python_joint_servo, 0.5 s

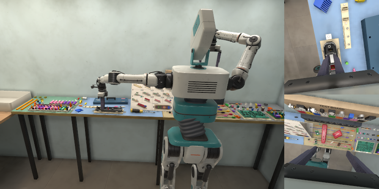R joints 152 29 -123 88 -39 97 -134, 405 -173 425, 0 0 -100, 0 -100 0, 128. L joints 88 86 -110 59 101 -71 62, 333 707 30, 0 1 -100, 100 1 0, 18. Torso joints 383. Base. Camera -1081 322 712, 93 3 -35, 4 -100 2
right.servo_j([2.655, 0.505, -2.154, 1.532, -0.683, 1.700, -2.341])
right.gripper.move(0.128)
left.servo_j([1.536, 1.497, -1.914, 1.026, 1.761, -1.242, 1.079])
left.gripper.move(0.018)
torso.move(0.383)
base.move(0.000, 0.000, 0.000)

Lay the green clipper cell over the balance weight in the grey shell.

left.servo_j([1.576, 1.520, -1.874, 1.052, 1.712, -1.306, 1.094])
